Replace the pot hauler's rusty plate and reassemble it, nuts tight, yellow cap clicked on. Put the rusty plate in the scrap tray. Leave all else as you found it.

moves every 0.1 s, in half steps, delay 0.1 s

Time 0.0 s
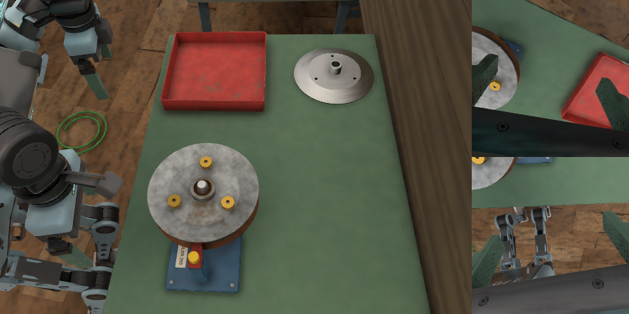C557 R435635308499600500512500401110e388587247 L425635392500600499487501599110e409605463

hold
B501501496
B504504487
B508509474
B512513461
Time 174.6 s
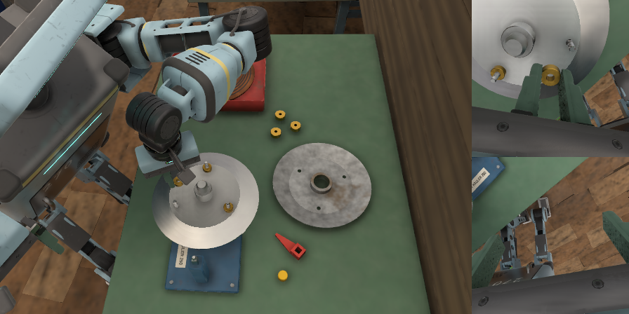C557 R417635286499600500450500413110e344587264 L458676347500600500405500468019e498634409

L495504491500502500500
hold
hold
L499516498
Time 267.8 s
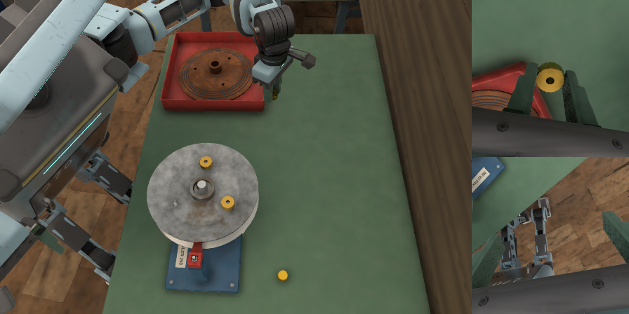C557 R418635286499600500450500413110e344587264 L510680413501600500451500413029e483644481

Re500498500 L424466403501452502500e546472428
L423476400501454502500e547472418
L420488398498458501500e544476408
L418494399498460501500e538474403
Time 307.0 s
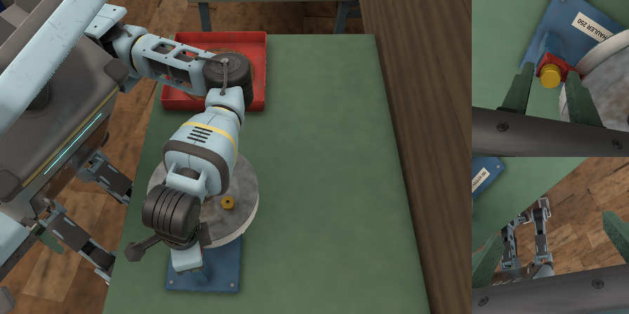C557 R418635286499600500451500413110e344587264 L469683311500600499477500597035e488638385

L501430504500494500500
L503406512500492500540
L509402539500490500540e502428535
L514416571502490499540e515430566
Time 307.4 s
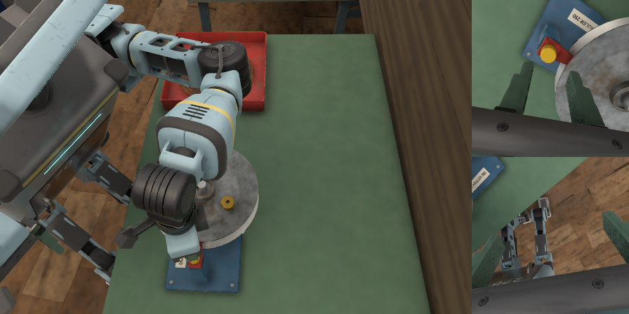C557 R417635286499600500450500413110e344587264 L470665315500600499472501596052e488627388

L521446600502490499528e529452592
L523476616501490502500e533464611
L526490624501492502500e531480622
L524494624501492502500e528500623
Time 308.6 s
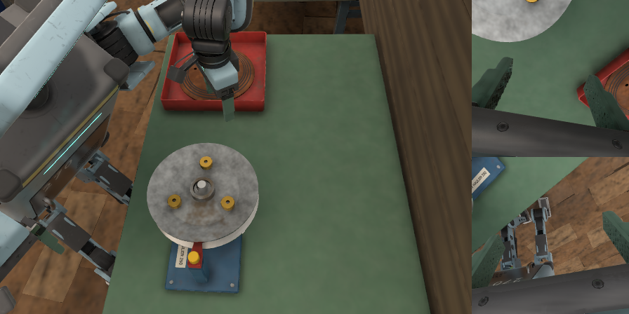C557 R418635286499600500451500413110e344587264 L484654393500600499454501589080e490627464

L520496598502494501500e459528587
L516498575502494499500
L509498539
L503500512
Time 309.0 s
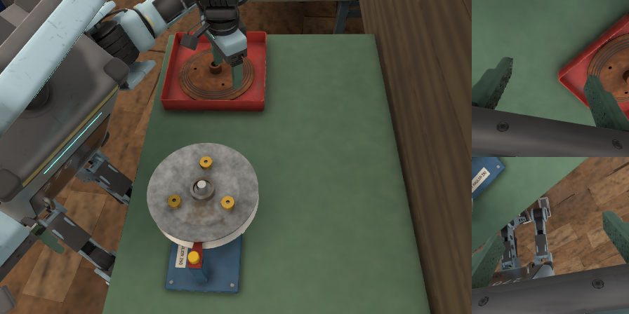C557 R417635286499600500451500413110e344587264 L487653409500600499450501587080e483632478

hold
hold
hold
hold
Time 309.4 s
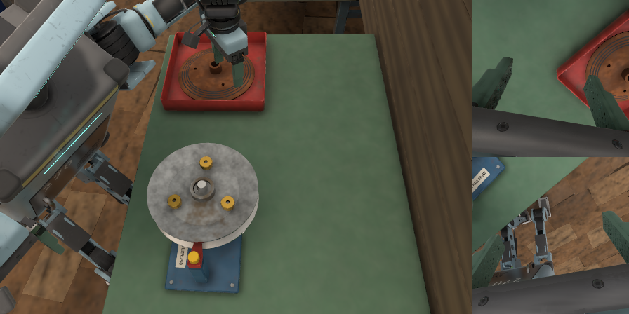C557 R418635286499600500450500413110e344587264 L487654409500600500450500587080e483632478

L500500500
hold
hold
hold
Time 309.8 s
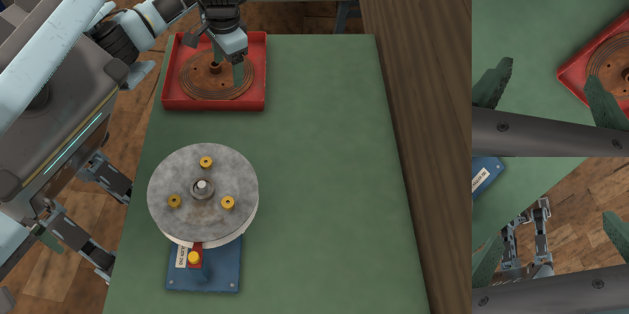C557 R418635286499600500450500413110e344587264 L487654409500600500450500587080e483632478

hold
hold
hold
hold
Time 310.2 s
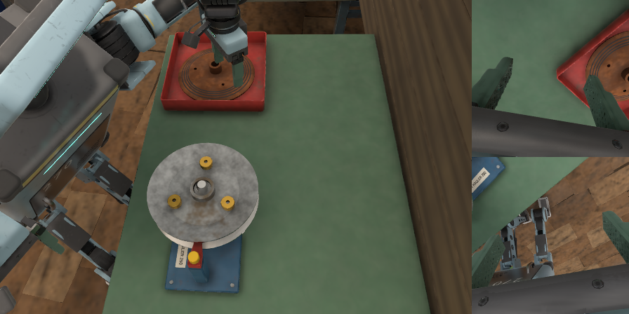C557 R418635286499600500451500413110e344587264 L487654409500600500450500587080e483632478

done
